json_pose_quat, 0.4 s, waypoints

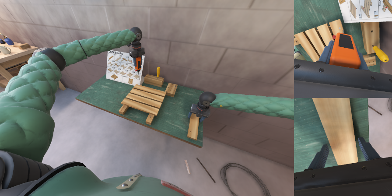R 599 -260 23, 0 0 -100, -23 -97 0, 73. L 884 227 263, 0 -1 -100, 73 -68 1, 42. Base. Head 11 45. Camera 145 14 649, 68 13 -72, 18 -98 0
{"right": {"position": [0.599, -0.260, 0.023], "rotation": [0.002, -0.993, 0.114, 0.002], "gripper": 0.073}, "left": {"position": [0.884, 0.227, 0.263], "rotation": [0.004, 0.916, 0.401, 0.000], "gripper": 0.042}, "base": [0.000, 0.000, 0.000], "head": [0.184, 0.790]}

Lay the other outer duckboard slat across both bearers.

{"right": {"position": [0.599, -0.260, 0.016], "rotation": [0.002, -0.993, 0.115, 0.000]}, "left": {"position": [0.884, 0.228, 0.265], "rotation": [0.005, 0.916, 0.401, 0.000], "gripper": 0.032}, "head": [0.183, 0.790]}
